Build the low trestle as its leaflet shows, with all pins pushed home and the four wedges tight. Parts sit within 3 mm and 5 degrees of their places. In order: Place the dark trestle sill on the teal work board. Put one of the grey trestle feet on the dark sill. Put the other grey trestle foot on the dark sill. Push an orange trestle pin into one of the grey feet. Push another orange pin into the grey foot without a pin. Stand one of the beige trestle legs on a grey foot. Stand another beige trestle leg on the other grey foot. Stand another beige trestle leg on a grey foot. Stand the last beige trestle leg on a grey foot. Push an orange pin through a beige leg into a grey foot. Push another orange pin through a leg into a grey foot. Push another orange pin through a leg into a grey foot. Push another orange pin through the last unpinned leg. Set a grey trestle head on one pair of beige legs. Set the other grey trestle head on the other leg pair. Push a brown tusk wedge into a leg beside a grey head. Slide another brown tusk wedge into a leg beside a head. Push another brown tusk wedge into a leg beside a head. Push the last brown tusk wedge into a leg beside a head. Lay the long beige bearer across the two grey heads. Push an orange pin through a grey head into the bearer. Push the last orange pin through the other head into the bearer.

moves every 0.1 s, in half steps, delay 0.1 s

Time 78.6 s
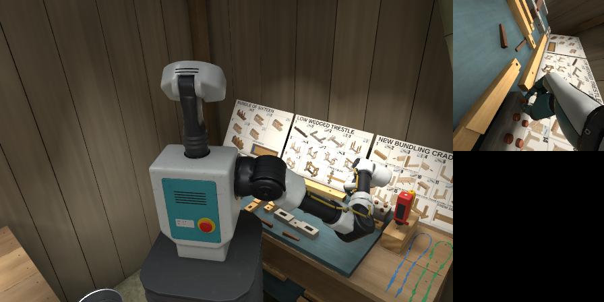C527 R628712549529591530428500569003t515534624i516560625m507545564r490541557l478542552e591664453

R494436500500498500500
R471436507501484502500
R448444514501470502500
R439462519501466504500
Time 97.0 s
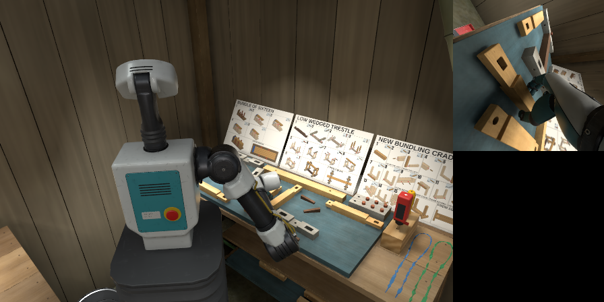C527 R535722572539582541427500569044t515517624i524577625m506577625r490540566l479539560e537687458

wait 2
Rt500505500i500495500m500495500
hold
Rt500505500i500495500m500495500
Rt500505500i500495500m500495500
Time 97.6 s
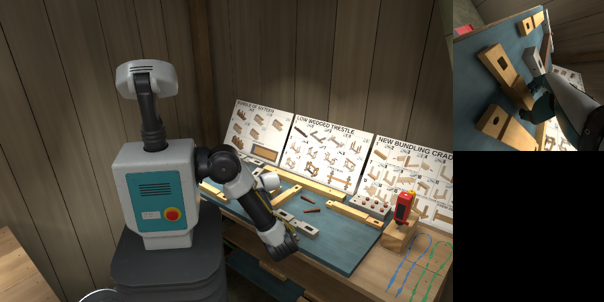C527 R535722572539582541427500569035t515522624i523572625m506572625r490540566l479539560e537687458

Ri500495500m500495500
Rt500499500i500495500m500495500
Rt500506498i500497499m500498499l500500499
Rt502522494i499492498m500492497r500500498l500500498
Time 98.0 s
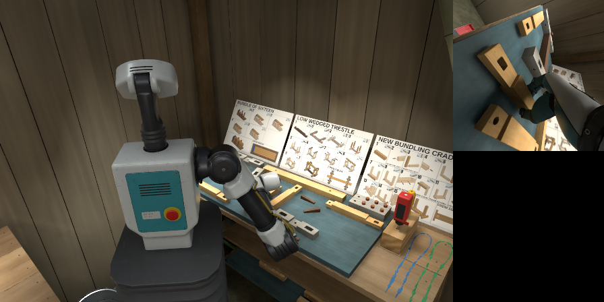C527 R535722572539582541427500569029t515523624i524567625m506567625r490540566l479539560e537687458

Rt504535487i498486495m499487494r500500497l501500497
Rt504537485i498483494m499483493r500500497
Rt504536485i498481494m499482493r500500497l501501497
Rr500500497
Rr500500497l500500498
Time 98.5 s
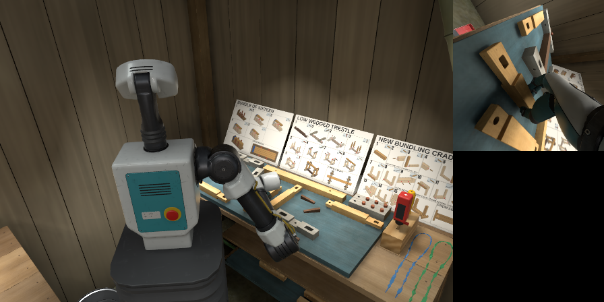C527 R535722572539582541427500569026t515527624i524567625m506567625r490540562l479540556e537687458

Rm499482492r500500497l500500498
hold
R498496501r500501498l500501498
R498490501
R498478501
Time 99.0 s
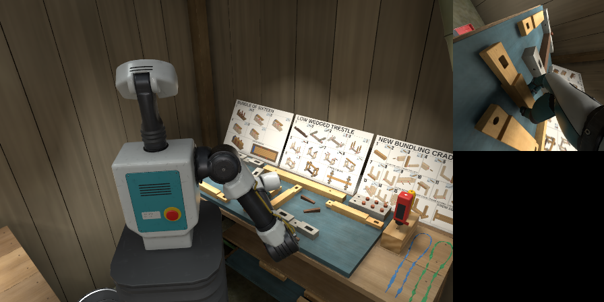C527 R535722572539582541427500569026t515527624i524567625m506567625r491541558l479540553e537687458

R496450501r499501498l500501498
R496424507499504504500
R492418530496518522500
R489432554493534538500r500502499
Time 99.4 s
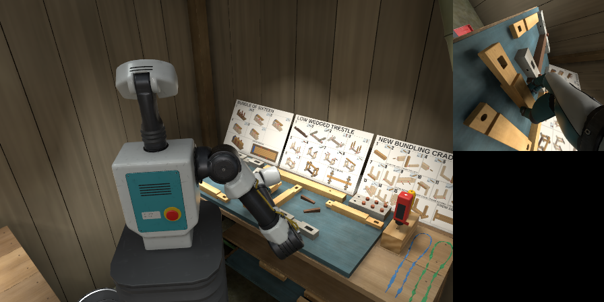C527 R535712573538583540429499570026t515527624i524567625m506567625r490542556l478541551e543683462

R489446566489542547500
R487456567488544550500
R488460564490544549500
R490462562490544549500
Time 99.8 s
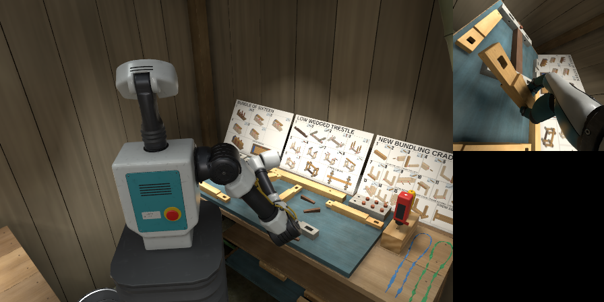C527 R532703584519595525454486587026t515527624i524567625m506567625r490543555l478541551e538685478

R490464557490544549500
R492464555490546549500
R492466555490546549500
R492464557490546549500
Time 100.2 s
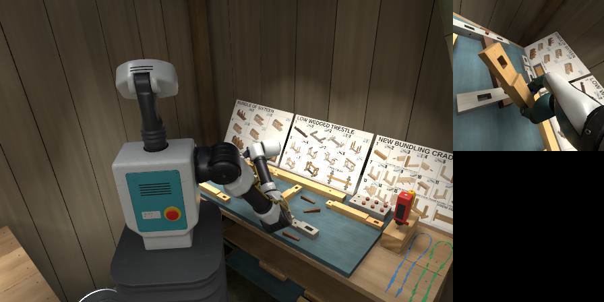C527 R530696596492598516488483598026t515527624i524567625m506567625r490543555l478541551e534683492

R492466555490544549500
R491466553492544549500
R492466555490544549500
R490466555490544549500
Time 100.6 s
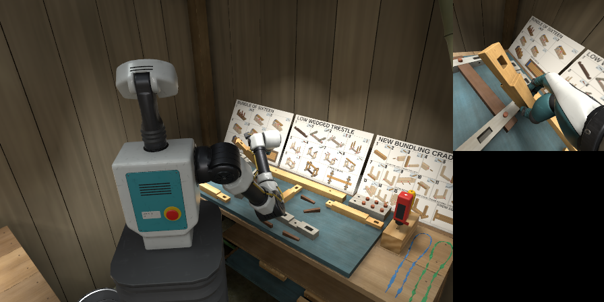C527 R527690607464592516522492597026t515527624i524567625m506567625r490543555l478541551e530680503

R488466558490544549500
R488474556491542547500
R491496540493532533500
R494520521497518518500
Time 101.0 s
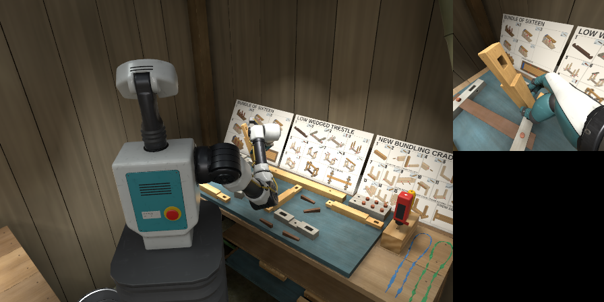C527 R525685619442578523549511587026t515527624i524567625m506567625r490543555l478541551e525676512

R497524505500508506500
R498516499
hold
hold
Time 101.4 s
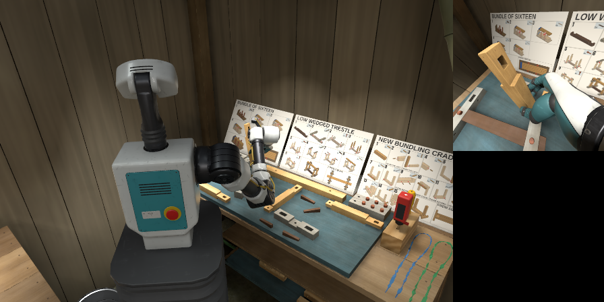C527 R524689621439575526553514584026t515527624i524567625m506567625r490543555l478541551e524677512

hold
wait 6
R499494496
hold
hold
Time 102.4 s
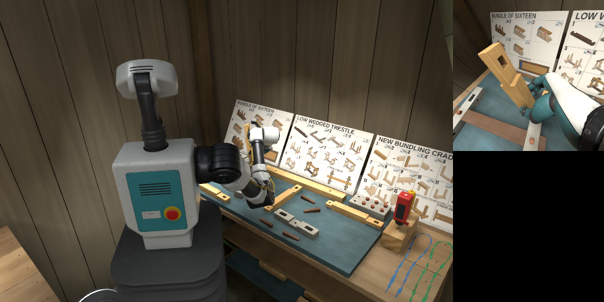C527 R524689620439575526553514584026t515527624i524567625m506567625r490543555l478541551e524677512

R499496496
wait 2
R497498497
R499502496
R499504496
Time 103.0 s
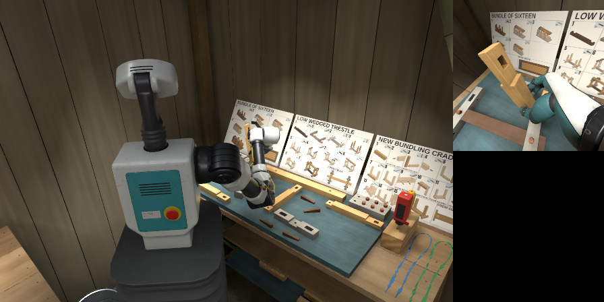C527 R524690620439575526553514584026t515527624i524567625m506567625r490543555l478541551e524677511

R499506498502500501500
R499506498
R499506496
R499502498
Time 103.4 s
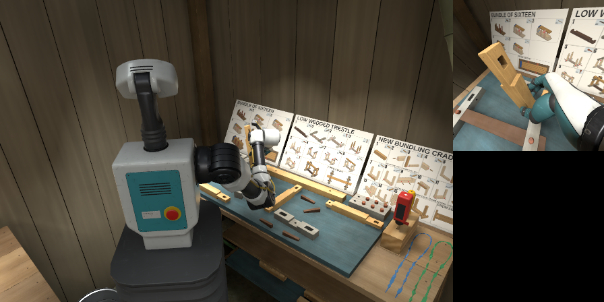C527 R524692620439574527553513584026t515527624i524567625m506567625r490543555l478541551e524678510

R497500503
R496498507
R495498510
R497498505504500501500
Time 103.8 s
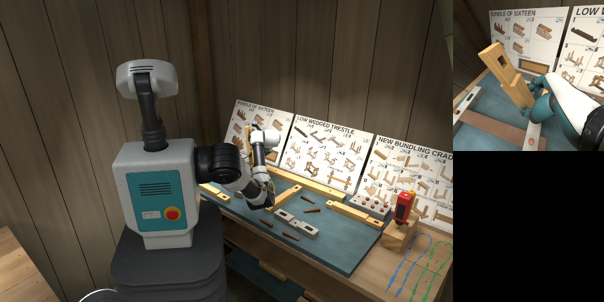C527 R524693621439574527553513584026t515527624i524567625m506567625r490543555l478541551e523678512

R501498496507500504500
R506500486510500505500
R505500484512500507500
R505502484512500507500
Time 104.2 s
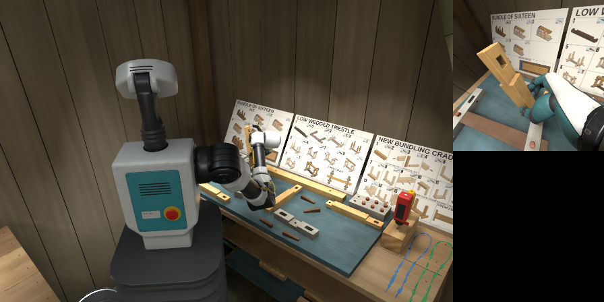C527 R525693621437571530552510585026t516527624i524567625m506567625r490543555l478541551e526679508

R504500486512500507500t503535486i497480493
R504500486512500505500
R504500486510500505500
R502500487510500505500
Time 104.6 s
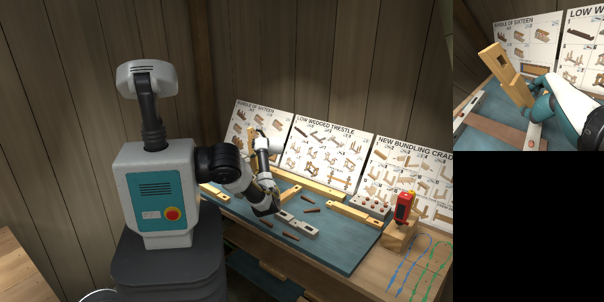C527 R526694618434566536552506585026t516526624i523567625m506567625r490543555l478541551e530681502

R502500487510500505500
R504500486510500505500
R504502486510500505500
R504502486510500505500
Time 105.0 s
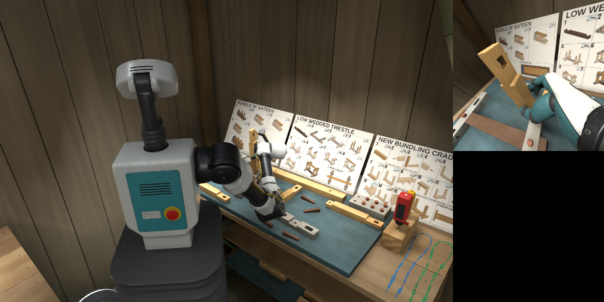C527 R527694616432561540552502585026t515526624i523567625m506567625r490543555l478541551e533682497

R504502486510500505500
R503502489507500504500
R500506492
R499508496
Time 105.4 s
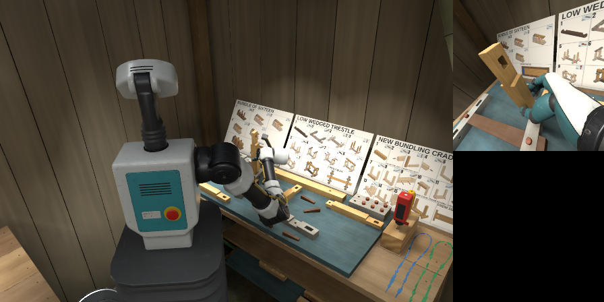C527 R528695615430557543552499585026t515526624i523567625m506567625r490543555l478541551e535682493

R498510499
R498508499
R498508499
R497508497
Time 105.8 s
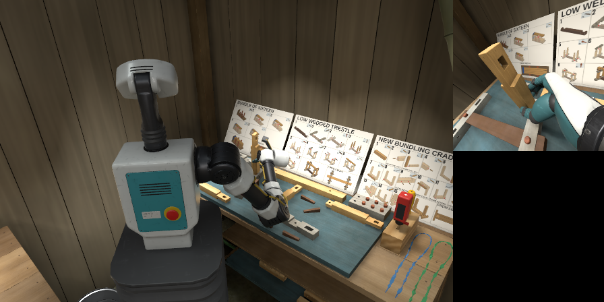C527 R528698614430556543552499585026t515526624i523567625m506567625r490543555l478541551e534683493

R497508497
R497504497
R498500499
hold
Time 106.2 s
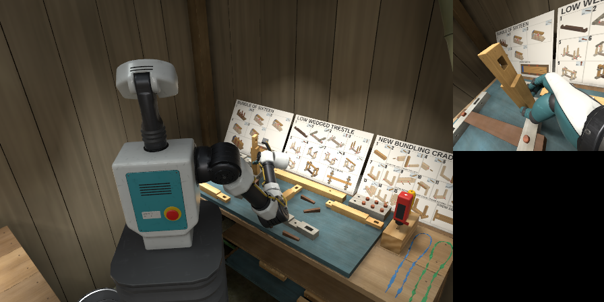C527 R528700614430556543552499585026t515526624i523567625m506567625r490543555l478541551e534683493

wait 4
Rt502520494i499489497m500490496
Rt500502500i500499500m500499500
Rt500498500i500502500m500502500
Rt500497500i500504500m500504500
Rt500491500i500509500m500509500r500499502l500499501
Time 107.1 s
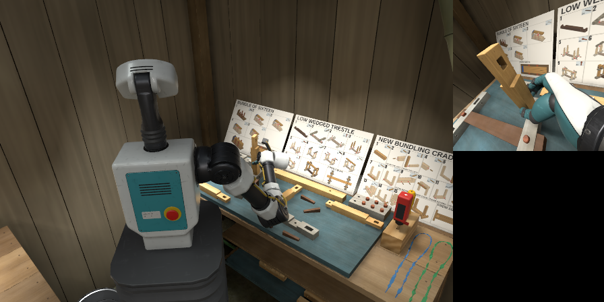C527 R528700614430556543552499585031t515524624i524570625m506570625r490543555l478541551e534683493

Rt500491500i500509500m500509500r500498504l500499503
Rt500495500i500504500m500504500r500497505l501498506
Rr500499506
Rt500501500
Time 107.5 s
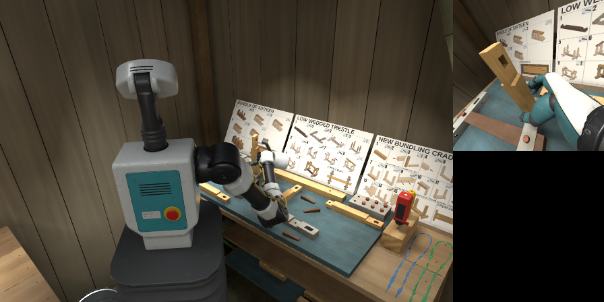C527 R528700614430557543552499585046t515516624i524577625m506577625r490540561l479539556e533683493

Rm500499500r500501503l500500502
Rr500500502l500500502
Rr500500502
Rl500500502
Rr500499501
R503494495
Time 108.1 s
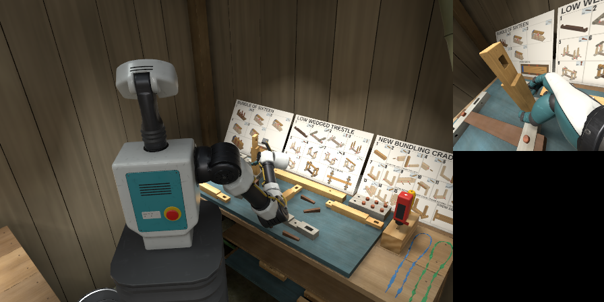C527 R528700614430556543552499585045t515517624i524577625m506576625r490541565l478539560e533683493

R510488491
R524476482
R539464471
R549462456501490496500
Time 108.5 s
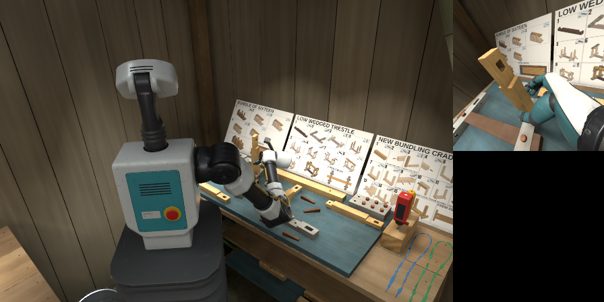C527 R533696612430557543552499585045t515517624i524577625m506576625r490540566l478539560e539681490

R552468444501476491500
R541484442502464485500
R527498444501456483500
R517508445500452481500
